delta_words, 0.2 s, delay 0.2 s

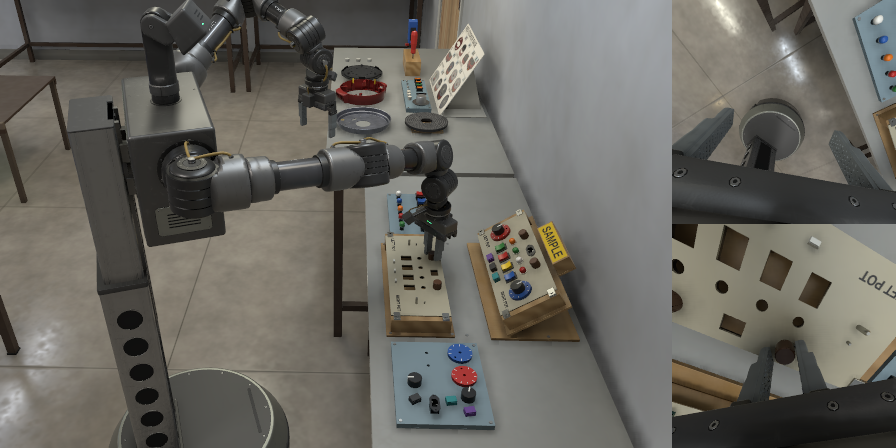R 263 1001 1406, 1 100 0, -60 0 80, 27. L -52 800 1764, 0 100 0, 71 0 -70, 110. Camera 1069, 0 54 84, 100 0 0

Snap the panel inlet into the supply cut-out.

R left 1 up 24 near 10 ccw 1 L away 1
